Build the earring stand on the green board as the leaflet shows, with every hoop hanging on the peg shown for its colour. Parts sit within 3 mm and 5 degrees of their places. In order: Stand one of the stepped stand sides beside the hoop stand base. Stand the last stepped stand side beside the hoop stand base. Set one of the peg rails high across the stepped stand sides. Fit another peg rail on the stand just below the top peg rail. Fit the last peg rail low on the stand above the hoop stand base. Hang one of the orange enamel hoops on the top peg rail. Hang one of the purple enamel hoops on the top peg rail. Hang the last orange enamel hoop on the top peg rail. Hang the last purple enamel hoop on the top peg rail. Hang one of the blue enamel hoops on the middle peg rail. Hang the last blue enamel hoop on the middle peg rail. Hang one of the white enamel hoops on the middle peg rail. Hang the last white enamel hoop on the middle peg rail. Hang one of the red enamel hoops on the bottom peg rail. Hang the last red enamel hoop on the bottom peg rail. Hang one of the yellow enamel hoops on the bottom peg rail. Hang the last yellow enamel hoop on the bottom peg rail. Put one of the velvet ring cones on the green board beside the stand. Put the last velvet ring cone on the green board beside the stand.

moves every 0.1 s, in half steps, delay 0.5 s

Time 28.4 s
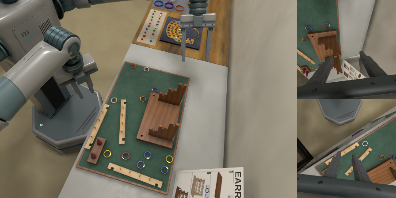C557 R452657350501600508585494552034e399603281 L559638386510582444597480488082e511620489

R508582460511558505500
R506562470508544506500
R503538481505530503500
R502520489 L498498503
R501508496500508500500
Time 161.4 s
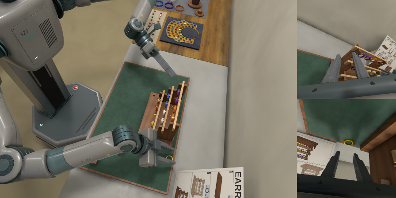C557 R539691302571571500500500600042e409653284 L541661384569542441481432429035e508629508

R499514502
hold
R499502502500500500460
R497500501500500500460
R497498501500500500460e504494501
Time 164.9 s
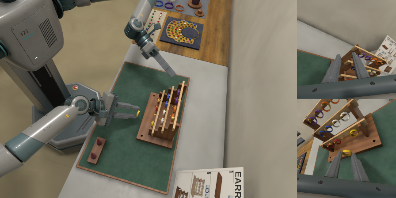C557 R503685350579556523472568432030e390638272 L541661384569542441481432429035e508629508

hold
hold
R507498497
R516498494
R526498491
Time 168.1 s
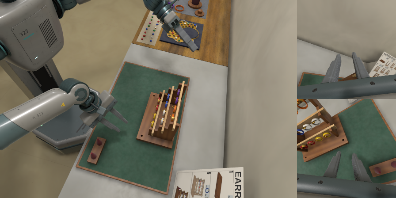C557 R483679328546589496432532434035e390608275 L560636399569542441481432429035e501616523

R486506493
R494502498
hold
hold
hold
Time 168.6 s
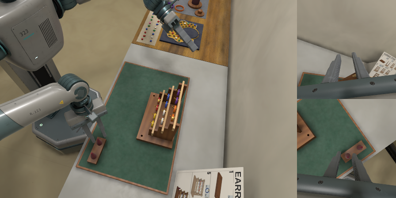C557 R464681316515597479414502449035e389600277 L560636399569542441481432429035e501616523

R499512502
R499526502
R499540502
R499544502
R499546502
R497544501499500497500
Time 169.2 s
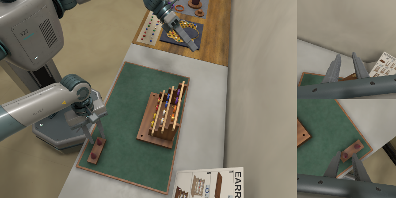C557 R463682316512597477413499450035e390599278 L560636399569542441481432429035e501616523

R497542501e510518499
R497540501e510518499
R499530502
R499520502
hold
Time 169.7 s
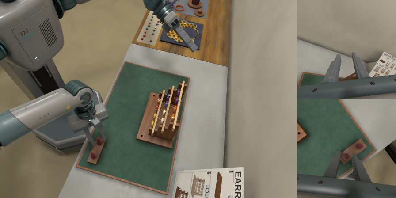C557 R463690316512597477413499450035e392603277 L560636399569542441481432429035e501616523

R498504499500500500465
hold
hold
R497498501
R497496501
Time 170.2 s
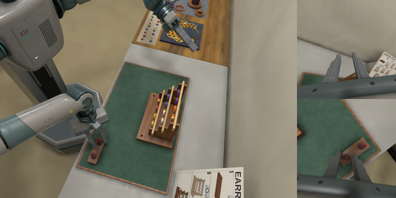C557 R463697316513596477413500450035e393607277 L560636399569542441481432429035e501616523

R497488501
R497478501
R499464502
R501454503500498500500
R511448512502492501500
R525448527502482501500
R553456557502470504500
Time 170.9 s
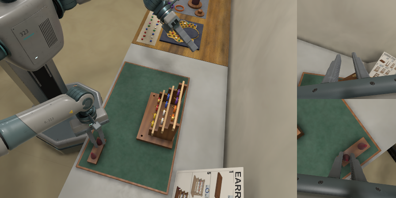C557 R463697316513596477413500450021e393606277 L560636399569542441481432429035e501616523

R580464585501460503500e586476551
R603474608502454501500e608482565
R613482619503452499500e614488574
R618488623503452499500 L499498502
R617492624503452499500
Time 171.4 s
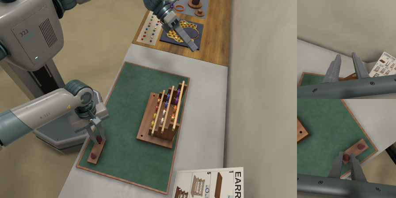C557 R464689317514597478415500447021e393603278 L560636399569542441481432429035e501616523

R618498623501452498500
R618502623501452498500e606524593
R618506623501452496500e600524599
R618510623501452496500e593530601
R613516619499452494500e587542600
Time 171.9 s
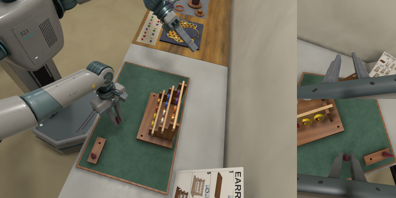C557 R486683340518597485438499422021e417599294 L560636399569542441481432429035e501616523

R603524608499454494500e576546595
R580532582499460494500e556546571
R554536553500468493500e538538547
R527530525501480496500e518532519
R509520508
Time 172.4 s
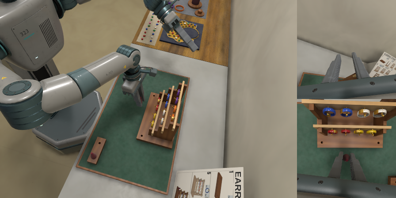C557 R508684364521597491464499407021e434603311 L561636400569542441481432429035e501616523

R500510500
hold
hold
hold
hold
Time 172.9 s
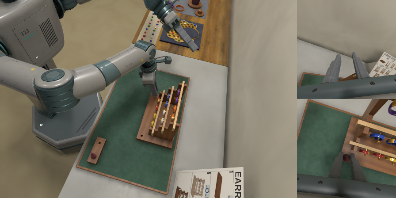C557 R523690380525597497490499401021e445610325 L561636400569542441481432430035e501616523

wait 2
R497498501
R497500501
R497502501
R497506501
R498508499
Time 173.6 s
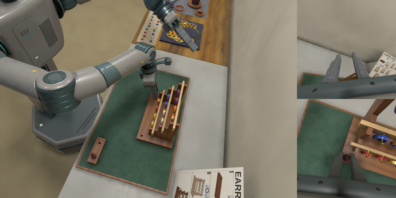C557 R524692380526597497491500400021e445612325 L560636400569542441481432430035e501616523

R498510499
R498510499
R497514501
R498516499
R498512499
R498508499
hold
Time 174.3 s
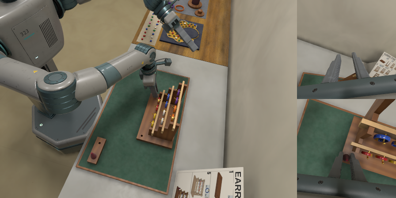C557 R524693380526597497491500400021e445612325 L560636399569542441481432430035e501616523

hold
hold
R497498501499500497510
R496496499
R496482499
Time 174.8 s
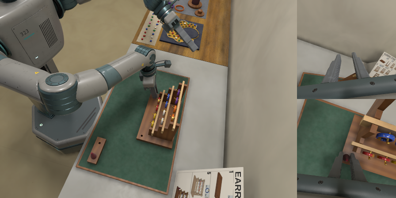C557 R524696380526597497491500400021e445614325 L560636399569542441481432430035e501616523

R493464500
R490442501
R483428496501502503500e489460498
R466426472502504504500e475454476
R441436444502506508500
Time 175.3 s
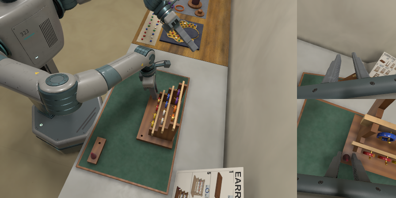C557 R524696381527596497491499400031e445614325 L561636399569542441481432430035e501616523

R416452410502506511500
R398464386504508512500
R388474372504508512500e408484390
R384482369504508512500e400488391
R382488367503508514500e395492398
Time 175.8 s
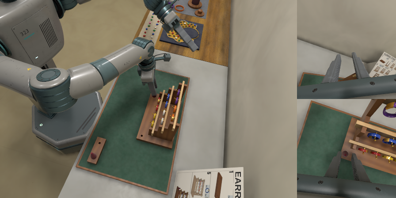C557 R521685379526597497490500401031e443608323 L561636400569542441481432430035e501616523

R382492367503508514500e390502402
R381496365503508514500e387512407
R382500363503508514500e382514414
R382502363503508514500e379516421
R384506364503508514500e380518431
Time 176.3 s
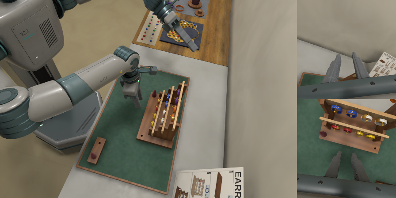C557 R501678355518598498485501401031e427602303 L560636399569542441481432430035e501616523

R386510368501508513500e382522440
R391514376501508513500e389524450
R408518397501506513500
R430518421501506510500
R456516451500504507500
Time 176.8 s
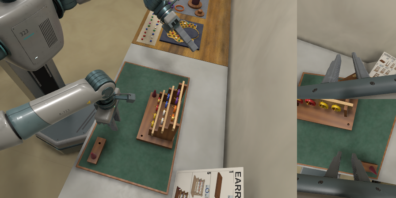C557 R476678324509600499479501402031e398604280 L560636399569542441481432430035e501616523

R476512474
R488508489
hold
R497500501
hold
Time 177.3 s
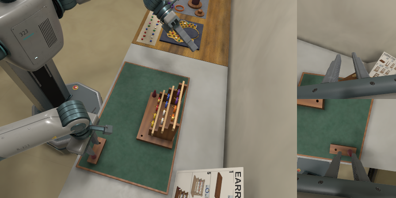C557 R460681305502600500474501403031e381608272 L560636399569542441481432429035e501616523

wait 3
R499498502
hold
hold
R501510503
R501524503
R501538503501500503500
R499544502
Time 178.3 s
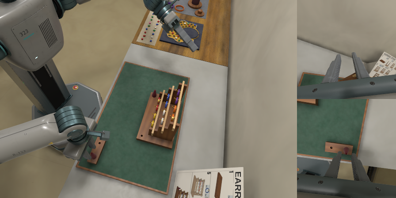C557 R458683303500600500474500404031e378609271 L560636399569542441481432429035e501616523

R499546502
R499546502
R499542502e506514499
R497538501
R498528499
R497518501
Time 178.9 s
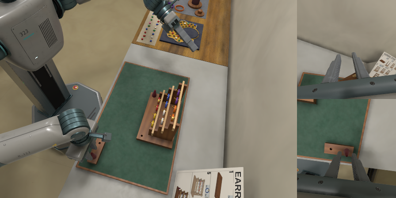C557 R458688303499600500474500404031e380612271 L560636399569542441481432429035e501616523

R499508502
R499502502500500500469
R499500502
hold
hold
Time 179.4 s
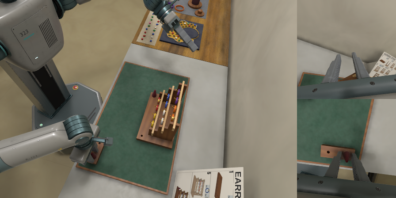C557 R458697303499600500474500404031e381615271 L560636399569542441481432429035e501616523

R497498501
R497490501
R497480501
R499466502
R501454503
R508446506
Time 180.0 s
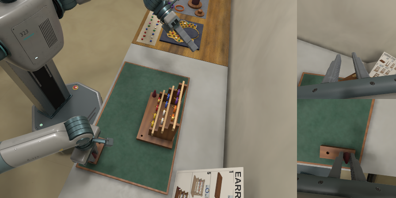C557 R458698303499600500474500404021e381616271 L560636399569542441481432429035e501616523

R524446511
R559452527
R594458544e600474541
R622472558498500499500e625476555
R638482567e637482568
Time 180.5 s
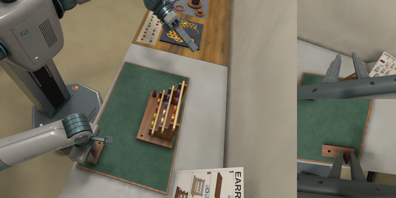C557 R458693303499600500474500404021e381614271 L560636399569542441481432429035e501616523

R644494568e643500577
R646504569e641512585
R640516565e631522588
R626528560e619530588
R594538544e587532568
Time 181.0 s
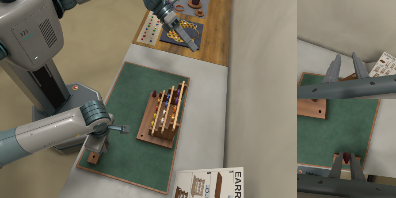C557 R477684312499600500474500404021e399608279 L560636399569542441481432429035e501616523

R559542527
R527534511
R508524503
hold
hold
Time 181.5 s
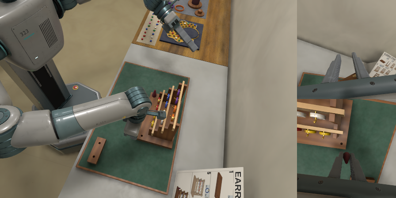C557 R502687324498600500474500404021e421610294 L561636399569542441481432429035e501616523

hold
hold
hold
hold
hold
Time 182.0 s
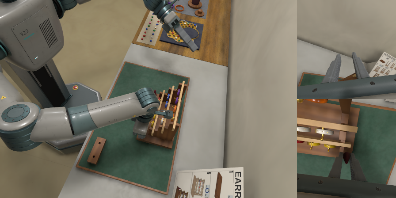C557 R508693327500600500474499404021e427614299 L560636399569542441481432430035e501616523

R495498497
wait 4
R497500501
hold
R498504503503498499500
R499506502
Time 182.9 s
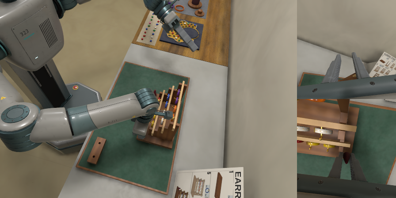C557 R507693326500600500474499404021e427615299 L560636399569542441481432430035e501616523

R497510501
R498510499500500500500
R497510501
R497510501
R497512501
R497512501
R497510501
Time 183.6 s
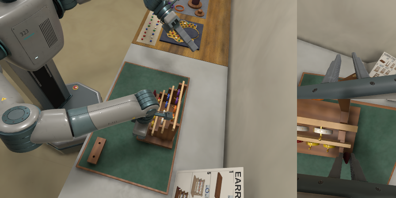C557 R507694327500600501474501403021e427616299 L560636399569542441481432430035e501616523

hold
hold
R497502498500500500510
R496498499
R498482499
